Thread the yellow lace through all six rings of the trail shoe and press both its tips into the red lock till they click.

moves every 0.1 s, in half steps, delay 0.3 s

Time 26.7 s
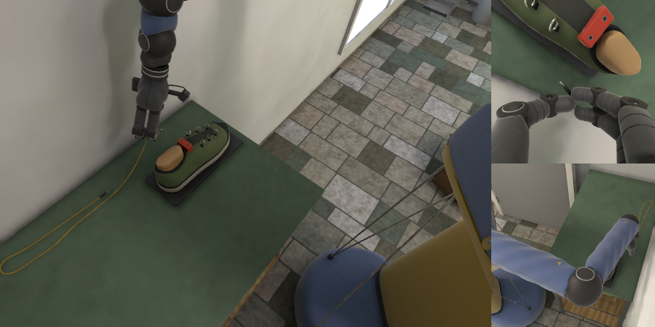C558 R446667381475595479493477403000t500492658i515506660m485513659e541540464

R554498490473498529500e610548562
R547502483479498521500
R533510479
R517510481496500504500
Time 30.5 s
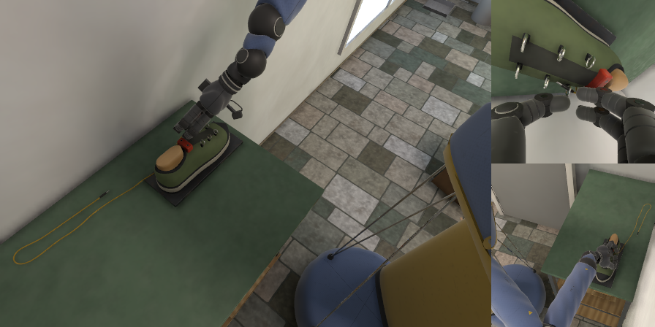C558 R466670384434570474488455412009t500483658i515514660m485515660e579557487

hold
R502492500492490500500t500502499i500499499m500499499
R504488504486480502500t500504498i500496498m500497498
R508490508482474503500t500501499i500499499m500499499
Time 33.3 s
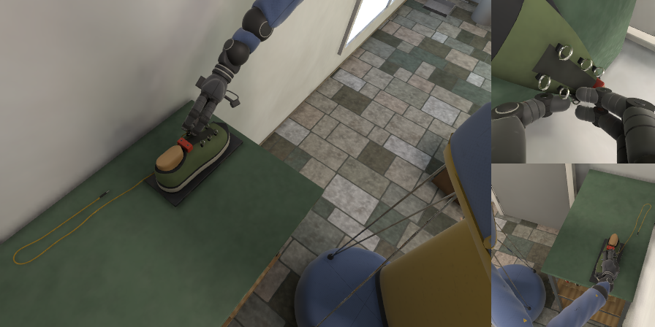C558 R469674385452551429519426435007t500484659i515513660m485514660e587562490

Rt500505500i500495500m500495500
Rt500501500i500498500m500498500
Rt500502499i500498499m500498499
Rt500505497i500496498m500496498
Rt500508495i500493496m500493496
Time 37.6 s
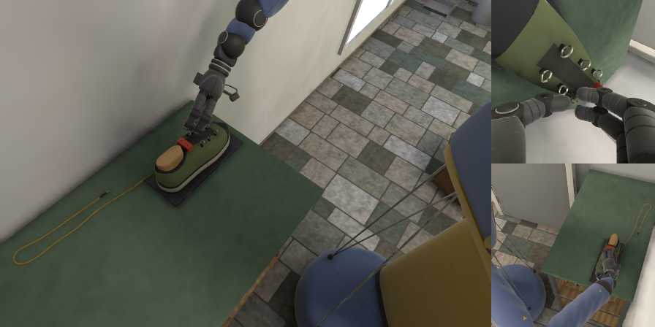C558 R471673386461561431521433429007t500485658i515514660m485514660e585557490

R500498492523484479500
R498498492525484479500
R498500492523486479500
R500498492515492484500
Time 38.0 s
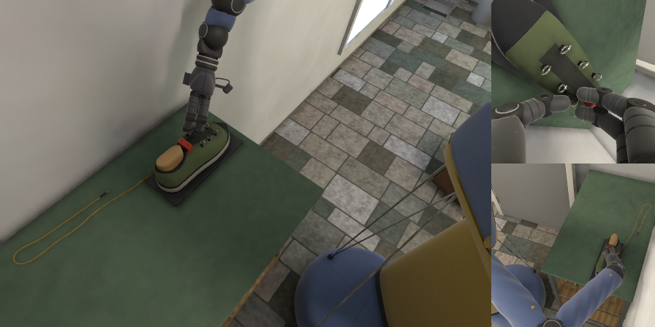C558 R471673385479576438519441421007t500485658i515514660m485514660e574551486

R502498496
hold
hold
R500502496510498496500e471484483
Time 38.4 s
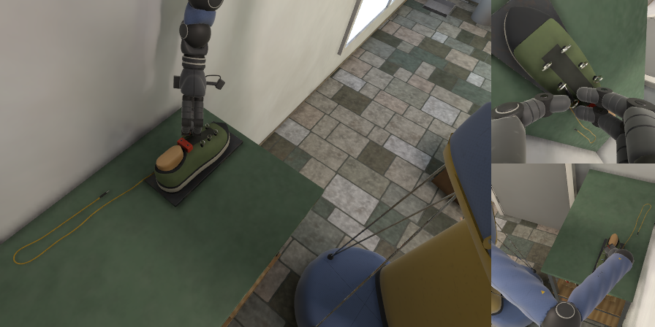C558 R471673385493584447518448416007t500485658i515514660m485514660e561546479

R496506494520496495500
R494506490516498497500
R496506492506500498500
Rt500504500i500496500m500497501
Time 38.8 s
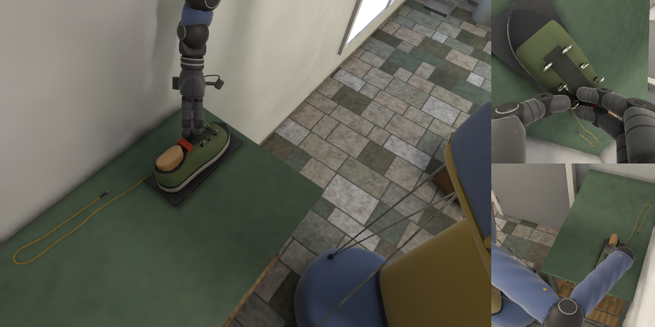C558 R470674385495587451518452414007t500485658i515514660m485514660e558544477

Rt500505500i500495500m500496501
hold
Rt500504500i500495500m500495500
Rt500499500i500495500m500495500
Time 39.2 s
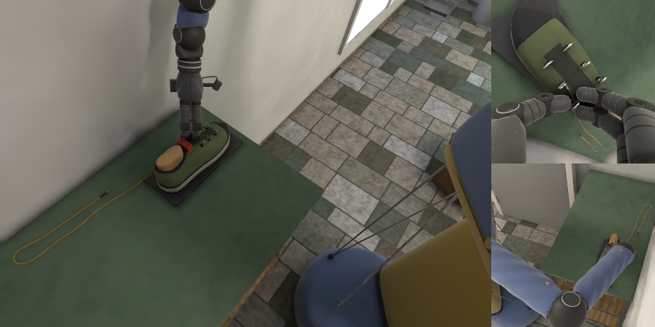C558 R470675384496589454519456412004t500486658i515513660m485513660e554542474

Ri500501500m500495500
Ri500502500m500494499
Rm500494499
hold
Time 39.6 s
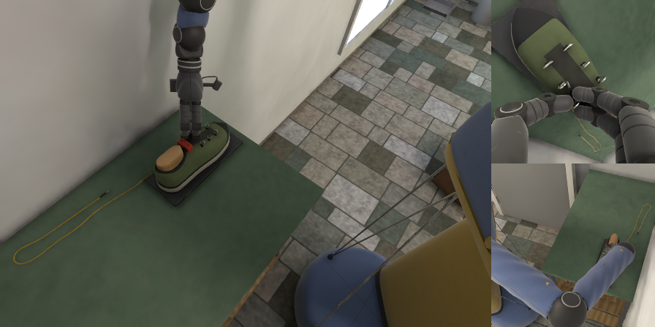C558 R470675384496589454519456412000t500488659i515507660m485512661e554542474

Rt500502499i500498499m500498498
Rt500505497i500495498m500495497
Rt500508495i500493496m500493495
Rt500508495m500491496
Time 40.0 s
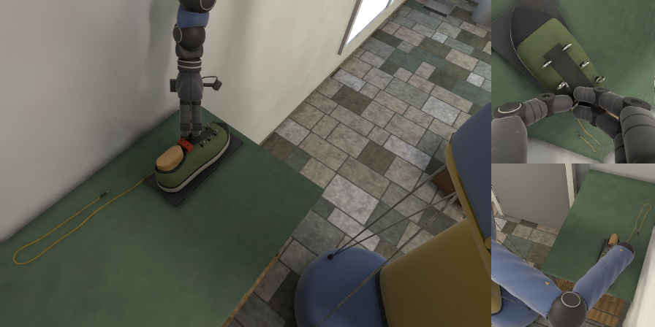C558 R470674384496589454519455413000t500487659i515510660m485510661e554542474

hold
Ri500495497m500492497
R500502496t500508495
R500502498
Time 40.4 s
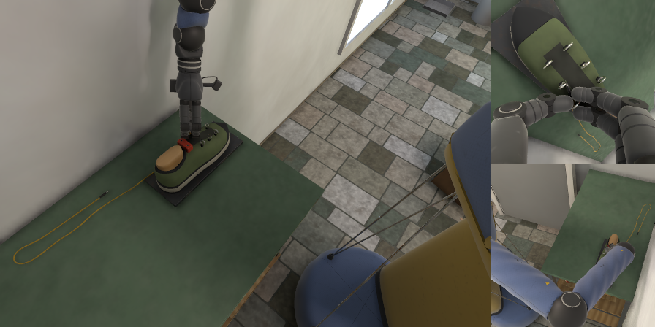C558 R470675384496589454519455413000t500489658i515507659m485511659e554542474

hold
hold
Rt500506497i500494497m500497500
hold
hold
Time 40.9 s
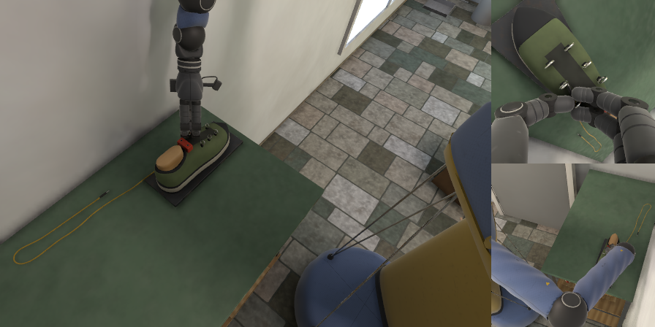C558 R470675385496589454519455412000t500490657i515507659m485507658e554542474

R500500494502502498500
R502498494506512498500
R502496496512524498500
R502494496514530496500
R500494496516532495500t500504497m500498500
R500494496516534493500t500502498i500496497m500499500
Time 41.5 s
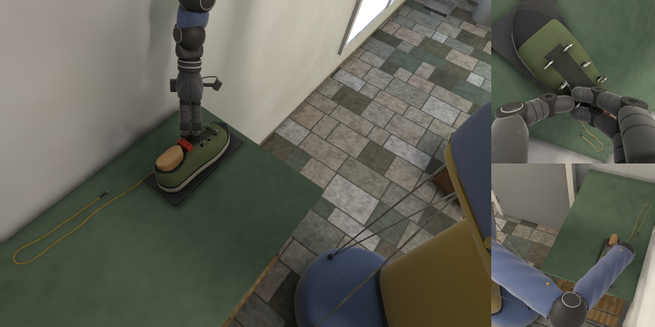C558 R470675385495590456516457411000t500490658i515507660m485507659e555542475

R500494496518534491500t500501500i500497498m500500499e473486481
R500494494520534489500t500502499i500498499m500497497
R500496494518532489500
R502496496512520492500
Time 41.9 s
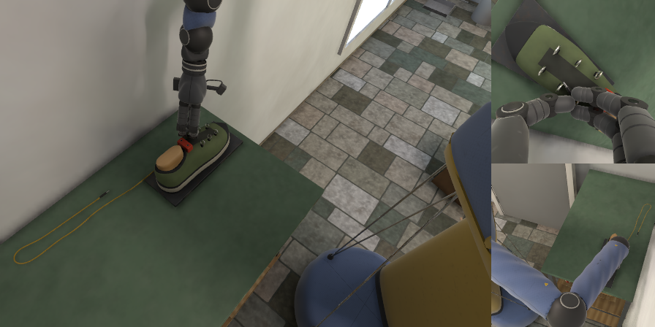C558 R470674385489594466494466406000t500491657i515507659m485508662e555542475

R502496498506508498500
R502496498
hold
hold
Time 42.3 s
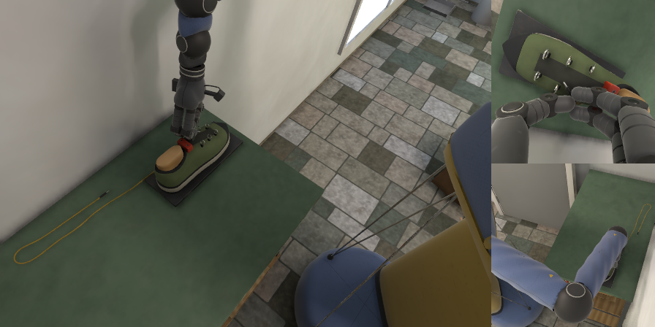C558 R470673385489597479473477407000t500491658i515507659m485505659e549539470

R500498498492490492500
R500498500486478488500
R500496502494476486500
R502496502508480488500e457480463
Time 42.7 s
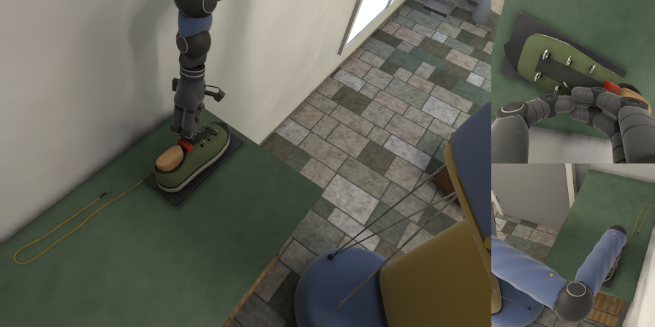C558 R470673385489597480472478407000t500491658i515507659m485505659e548539470

R502496500518482491500
R504496500520482491500
R506496500518484491500
R508498502514488490500i500497499
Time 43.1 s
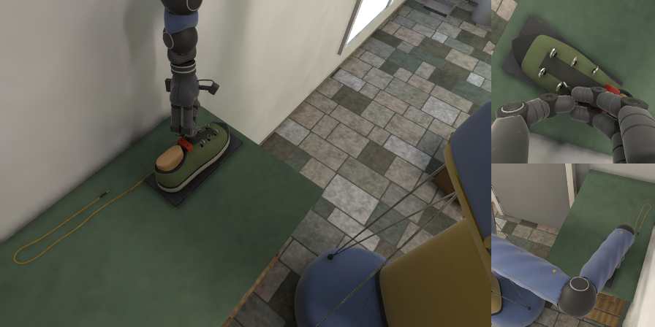C558 R470673386502597476485477404000t500491658i515507659m485505659e543537466

R508498502512496490500m500501501
R508496502510502490500e475512475
R506492502508504490500e481520481
R508492500508504490500e481518481
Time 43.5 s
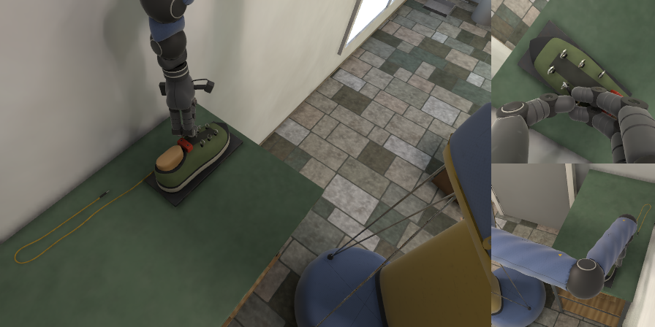C558 R470672387510599489494489401000t500491658i515507660m485504658e535532457

R508492500508504492500
R508492502508500494500
R510490504508494496500
R510488502508488498500
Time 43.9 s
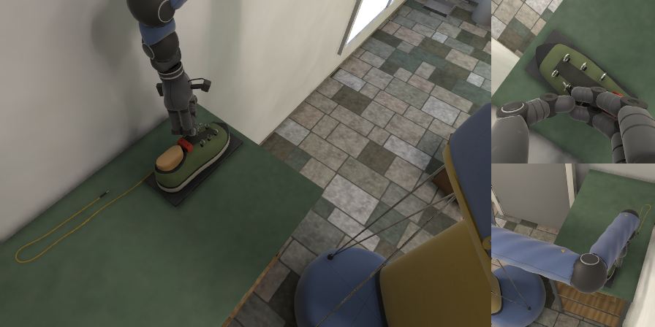C558 R471671388517598494492496400000t500491658i515507660m485505659e531534453

R514486504510482500500
R516484509510476502500
R517484517508472506500
R517484523508466508500
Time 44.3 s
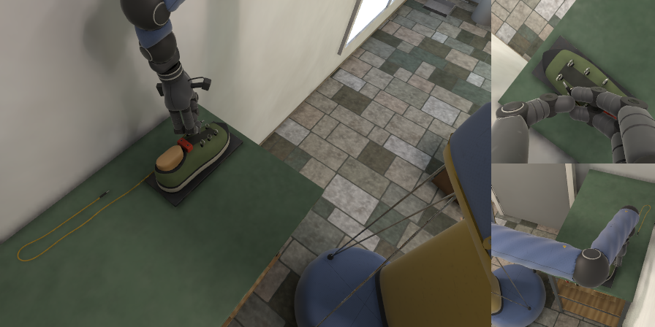C558 R473670389520598500495501400000t500491658i515507660m485505659e528532450

R517484527508464508500
R515484526506466508500
R517484531504476508500e529482527
R523482533500486508500t500502499
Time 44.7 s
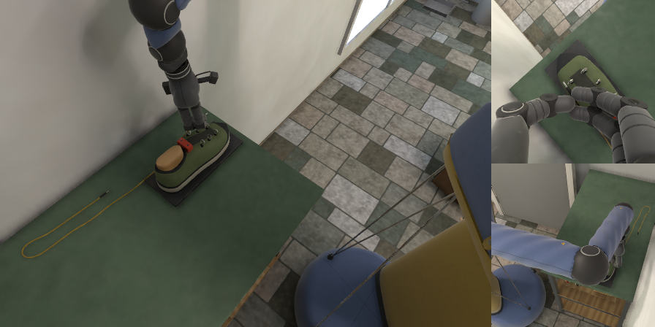C558 R476667393515598510517508402000t500491658i515507660m485505659e530528451

R525480537496496506500
R529480541494506504500
R529480543494510504500
R531480543492508504500
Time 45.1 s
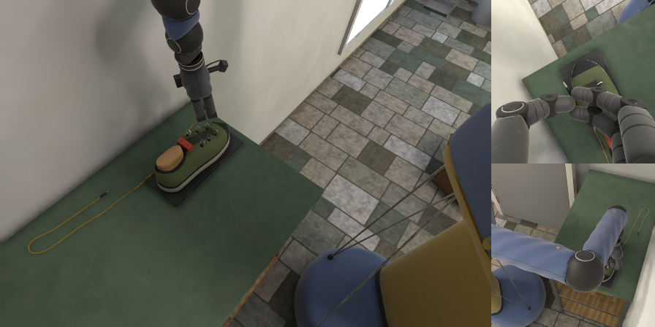C558 R480664400506599514534511407000t500491658i515507660m485505659e536524457

R533478543492508504500e570506554
R535478545492510504500e572504550
R535478545492510504500
R537478547494510504500
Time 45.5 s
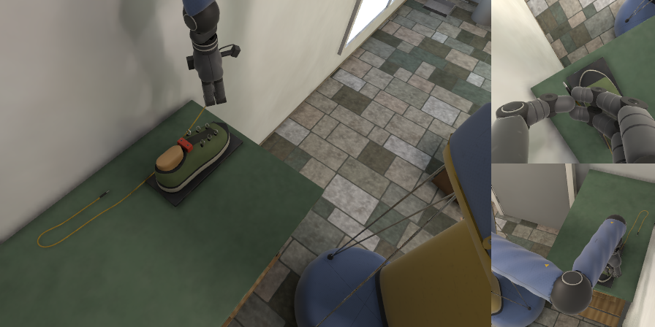C558 R486660410504600509529507405000t500491658i515507660m485505659e551525469

R536474549494508504500
R535476547496506502500
R519486539498510500500
R499500526500514500500
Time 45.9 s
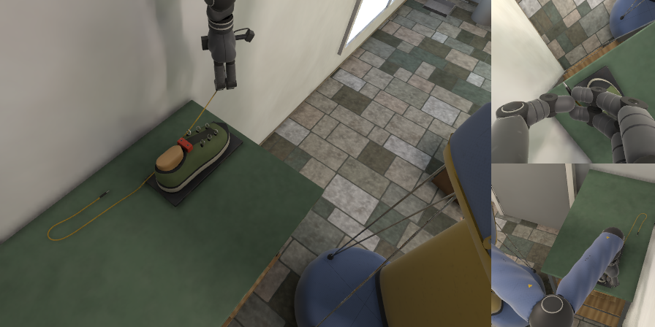C558 R493656420501600503522502402000t500491658i515507660m485505659e568526481

R476522509500516500500e480504491
R458540497500518500500e460516485
R450546488500518500500e453536482
R452550488500516500500
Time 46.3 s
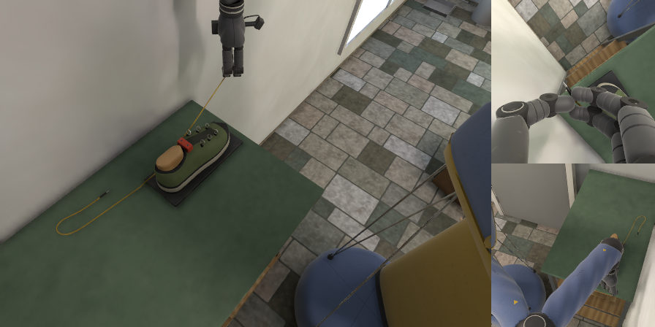C558 R497653429500600500515500401000t500491658i515507660m485505659e579529486

R450552484500516500500
R449554478502518502500
R445554470502516502500
R441552462500514502500
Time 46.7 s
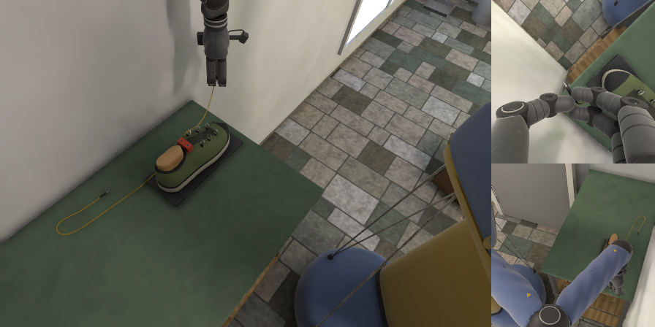C558 R487664428501600500502500400000t500491658i515507660m485505659e568533482

R441546458500512502500e433522456
R443540456500508504500e437522454
R451540458500506504500e447530458
R463546467500508502500e455534465
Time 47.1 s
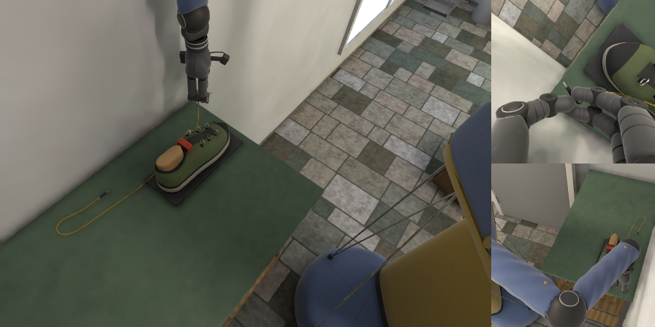C558 R474677423502600500489500401000t500491658i515507660m485505659e553539473

R477548483e469536475
R492550498500502502500e482534485
R510546506e496532498
R514528510e504520504
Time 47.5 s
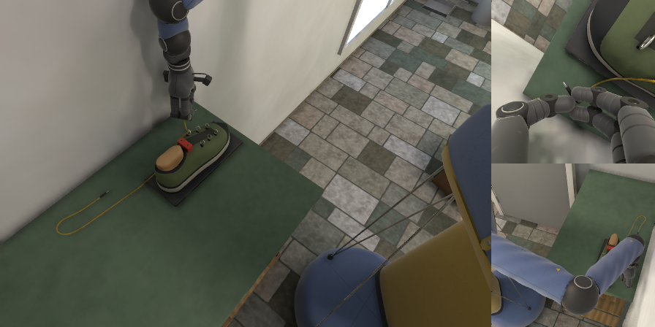C558 R463687415501600500483500401000t500491658i515507660m485505659e541544464

R518514515
R519506517
R521506517
R519502517
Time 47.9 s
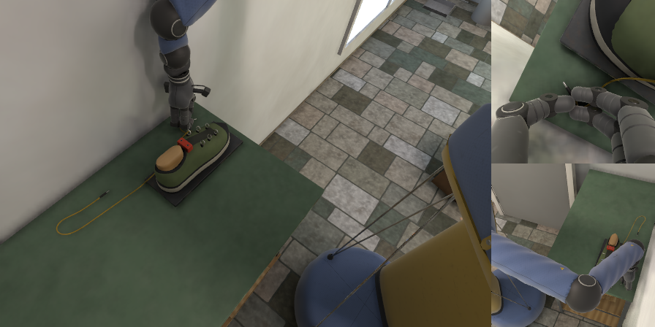C558 R463697416501600500482500402000t500491658i515507660m485505659e539549462

R520502515
R518500511e520516515
R510498504e512516508
Re500508500
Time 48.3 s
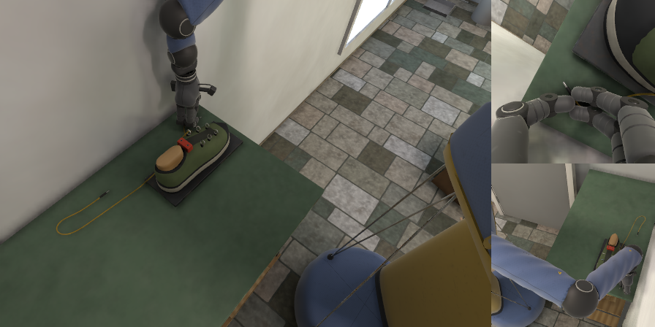C558 R467699420500600500482500402000t500491658i515507660m485505659e543550466

hold
R502496498
hold
hold
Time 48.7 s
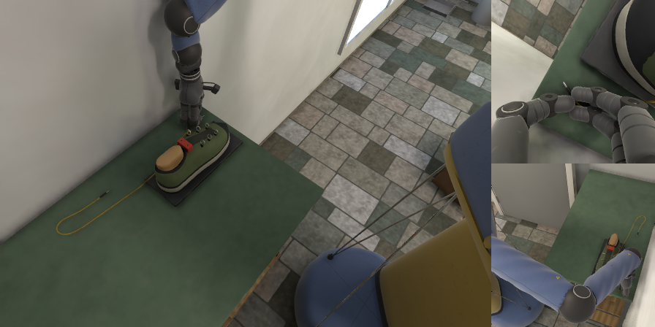C558 R469699421500600500482500402000t500491658i515507660m485505659e545551468

R502498500
R502498500
hold
hold
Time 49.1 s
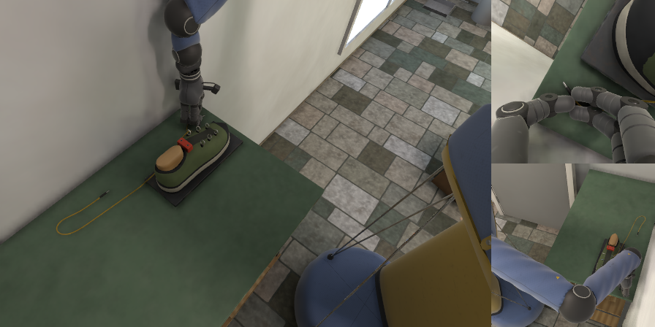C558 R469699421500600500482500402000t500491658i515507660m485505659e545551468

hold
Rt500500499i500500499m500502500
Rt500495500i500505500m500507500
Rt500492501i500509501m500510501
Rt500492501i500509501m500509501
hold
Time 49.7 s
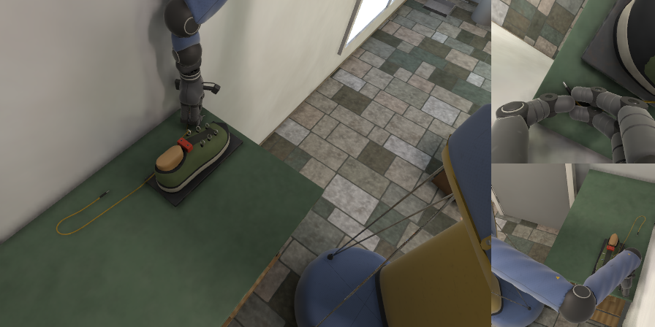C558 R469699422500600500482500402000t500491658i515507660m485506659e546551468

Rt500498500
hold
R502496498
R502490498
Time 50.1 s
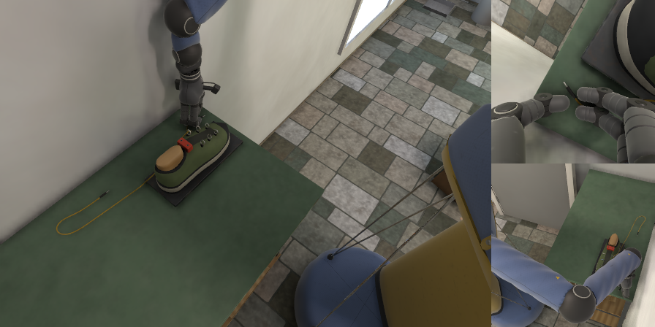C558 R469699422500600500482500402010t500483659i515515660m485515660e546551468

R502482498500502500500
R500478498500514500500
R498480498500524500500
R498488498500520500500
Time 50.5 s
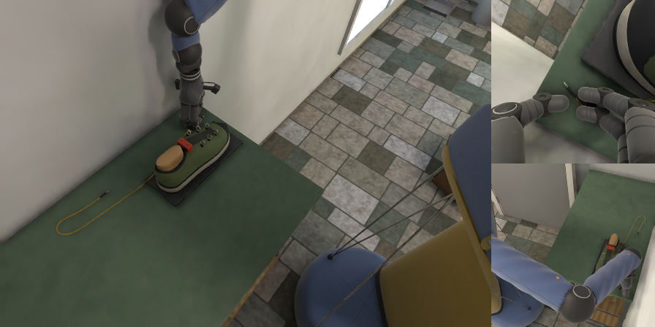C558 R469699422500600500482500402011t500482659i515516660m485516660e546551468

R500494496
hold
hold
hold
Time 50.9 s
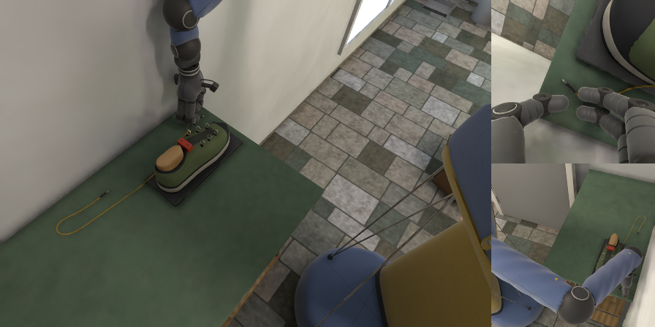C558 R468695422500600500470500405011t500482659i515516660m485516660e547551469

hold
R504504498500492500500
R504512496500486500500
R504516496500490500500
R502514498
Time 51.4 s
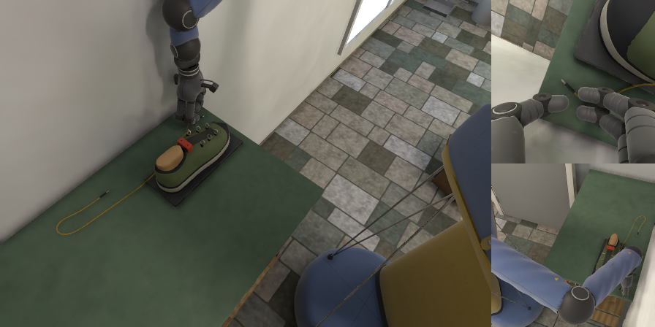C558 R468695421500600500469500405011t500482659i515516660m485516660e547551469

R502510500
R502508500
hold
hold
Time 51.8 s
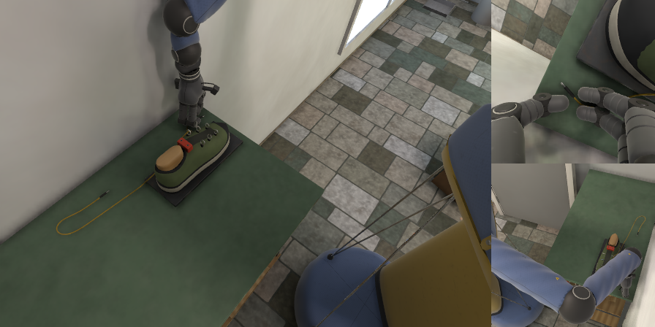C558 R469699421501600500476500403011t500482659i515516660m485516660e546552468

Rt500506500i500495500m500496501
hold
Ri500495500m500496501
Rt500504500i500495500m500496501
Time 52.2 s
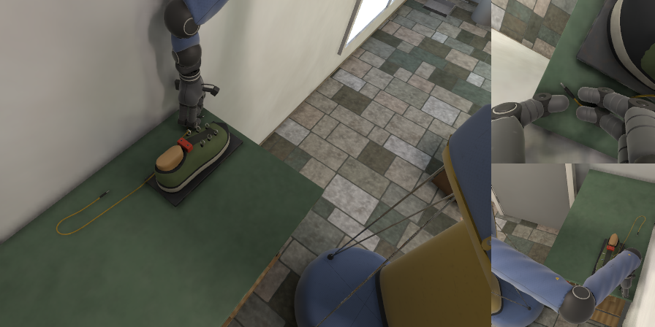C558 R469700421500600500476500403011t500482658i515516660m485516659e546553468

Ri500495500m500496501
Rt500503500i500495500m500496501
Rt500503500i500495500m500496501
Rt500504500i500495500m500496501
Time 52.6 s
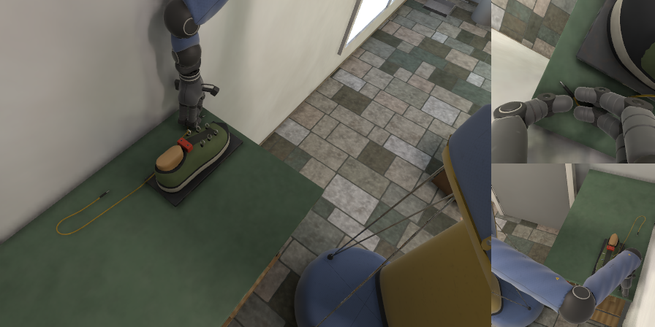C558 R468700421500600500476500403000t500488658i515511660m485512659e546553468

Rm500496501
Rt500504500i500500499m500496501
R504504500t500501499i500498499m500499500
Rt500503498i500496498m500499499
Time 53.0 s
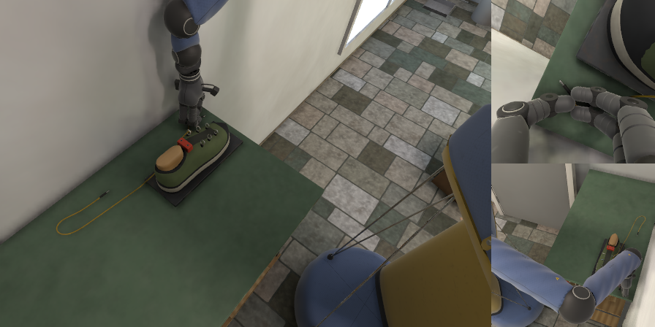C558 R468700421500600500476500403000t500492658i515506660m485507659e546553468

hold
hold
hold
hold
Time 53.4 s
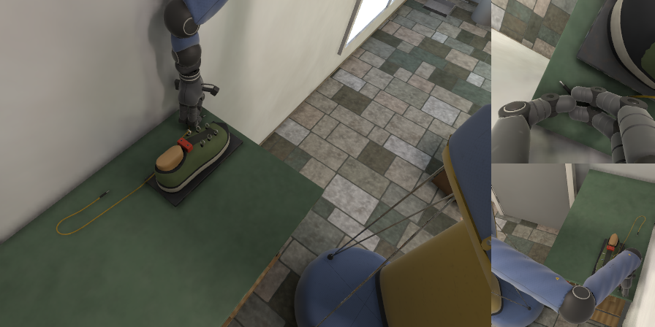C558 R468700421500600500476500403000t500493658i515506660m485504659e546553468

hold
hold
R504488500e496492498
R502472498
R492462486500498502500
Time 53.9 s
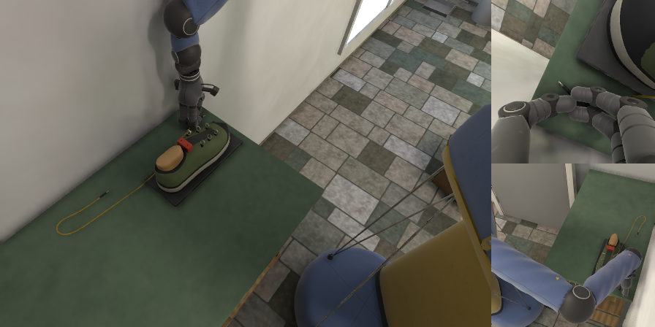C558 R468700421500600500476500403000t500493658i515506660m485504659e546553468

R485460474500496500500
R473470457502494500500
R460480445502494500500
R454484437
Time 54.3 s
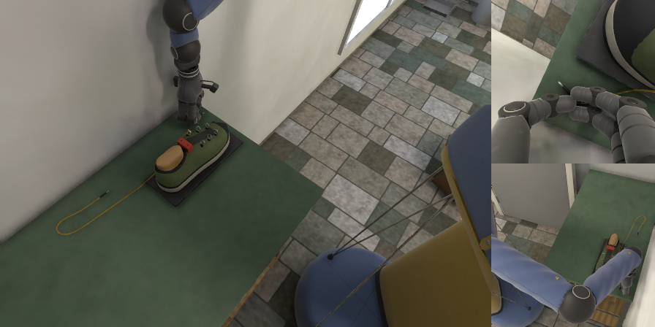C558 R468696420500600499476499403000t500493658i515506660m485505659e546550468

R452482434500496500500e446496448
R450480432500496500500
R448478432500496500500
R450478430500496500500
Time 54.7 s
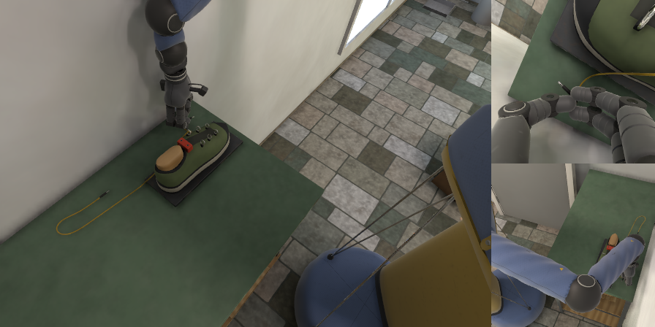C558 R459691410500600500480500402000t500493658i515506660m485505659e537549461

R450474432500496502500
R462466441498498506500
R480456451494498510500
R501438470487498518500e533476539
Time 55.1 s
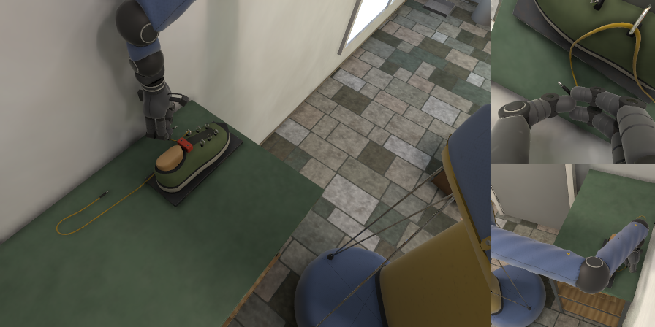C558 R448687395500600500483500401000t500493658i515506660m485505659e526548449

R520428487481498525500
R530428495477500529500
R534438497477500527500
R534460501475502525500
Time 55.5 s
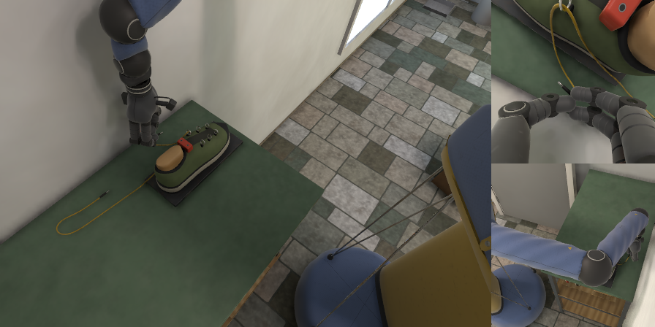C558 R442678385493600495485494401000t500493658i515506660m485505659e526544448

R534484505471506523500
R542498515467508521500e615540584
R551500526467508521500
R555500530467508521500
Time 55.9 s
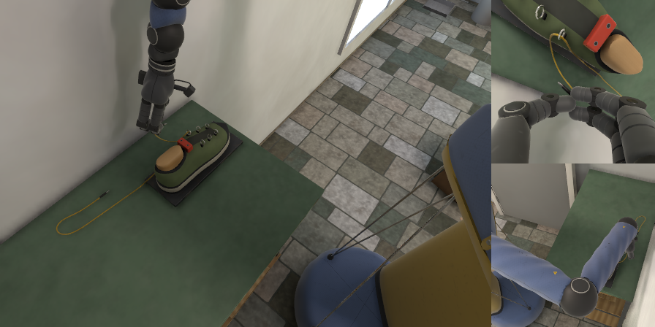C558 R448665384473594480488476404000t500493658i515506660m485505659e546544468

R555500528467506521500
R548500516467506519500
R540502503469508517500
R530508493482506511500
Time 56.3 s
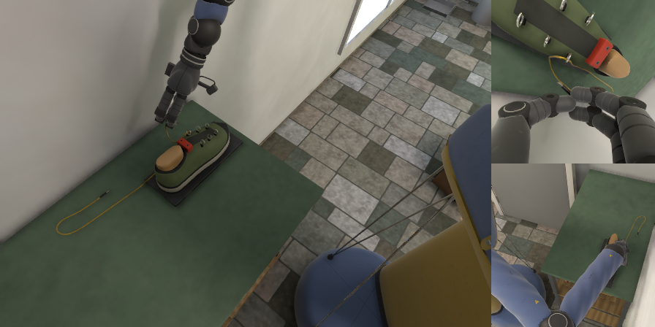C558 R457665388458582462487453413000t500493658i515506661m485505659e571552484

R524512485492502506500
R514508486
hold
hold
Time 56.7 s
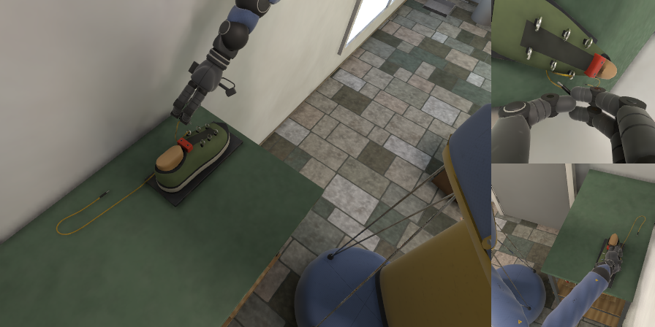C558 R465666389447569450489436424000t500493658i515506661m485505659e588558491

hold
hold
hold
hold
